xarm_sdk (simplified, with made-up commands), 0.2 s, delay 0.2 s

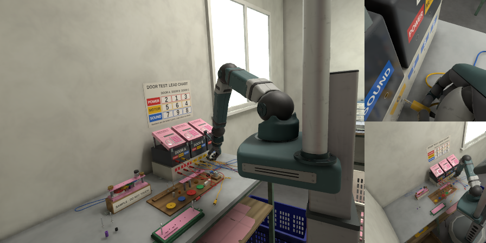R 522 -329 35, 52 34 -78, -21 -84 -50, 0, tips 16 36 107, 18 56 109, 7 45 62. Camera -76 733 527, 58 -79 -18, -81 -57 -10
arm.set_servo_cartesian([522.3, -328.8, 35.4, -147.4, -21.6, -27.2])
arm.set_gripper_position(0)
arm.move_thumb(16.2, 35.7, 106.8)
arm.move_index(18.3, 55.8, 109.4)
arm.move_middle(6.5, 45.4, 62.4)

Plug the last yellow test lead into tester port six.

arm.set_servo_cartesian([520.2, -329.0, 36.1, -148.0, -16.6, -22.0])
arm.move_thumb(18.4, 46.5, 101.1)
arm.move_index(21.2, 43.9, 101.6)
arm.move_middle(6.5, 45.4, 61.6)
